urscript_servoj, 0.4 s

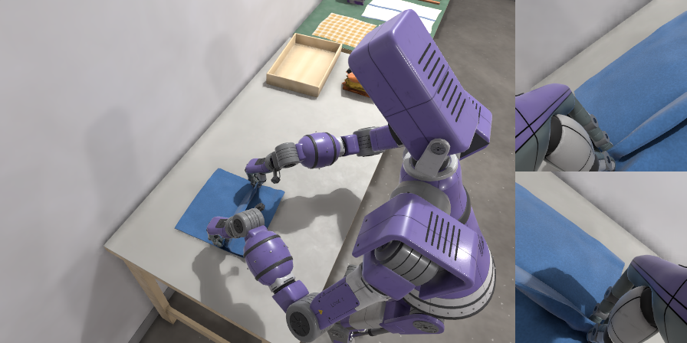R joints 47 27 -45 98 12 -71 47, 521 -116 31, 0 0 -100, 100 0 0, 0, tips 15 36 125, 21 50 126, 3 50 125, -12 47 121. L joints 40 22 -33 98 9 -72 35, 521 128 29, 0 0 -100, -100 0 0, 0, tips 16 -35 125, 21 -51 126, 4 -50 126, -12 -47 122. Torso joints 483. Base. Camera 167 597 1091, 27 -56 -78, -90 -43 0
servoj([0.8122, 0.4783, -0.7927, 1.7048, 0.2066, -1.2448, 0.8172]) # right
rq_move(255) # right
set_thumb([0.015, 0.036, 0.125]) # right
set_index([0.021, 0.050, 0.126]) # right
set_middle([0.003, 0.050, 0.125]) # right
set_ring([-0.012, 0.047, 0.121]) # right
servoj([0.6961, 0.3840, -0.5811, 1.7051, 0.1590, -1.2566, 0.6185]) # left
rq_move(254) # left
set_thumb([0.016, -0.035, 0.125]) # left
set_index([0.021, -0.051, 0.126]) # left
set_middle([0.004, -0.050, 0.126]) # left
set_ring([-0.012, -0.047, 0.122]) # left
set_torso([0.483])
set_base([0.000, 0.000, 0.0000])

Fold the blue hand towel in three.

servoj([0.7983, 0.4785, -0.7956, 1.6966, 0.1965, -1.2288, 0.8205]) # right
set_thumb([0.022, 0.080, 0.098]) # right
set_index([0.018, 0.022, 0.110]) # right
set_middle([0.006, 0.036, 0.117]) # right
set_ring([-0.012, 0.048, 0.121]) # right
servoj([0.6843, 0.3828, -0.5831, 1.6977, 0.1522, -1.2413, 0.6220]) # left
rq_move(255) # left
set_thumb([0.022, -0.082, 0.098]) # left
set_index([0.018, -0.024, 0.111]) # left
set_middle([0.005, -0.034, 0.117]) # left
set_ring([-0.012, -0.048, 0.122]) # left
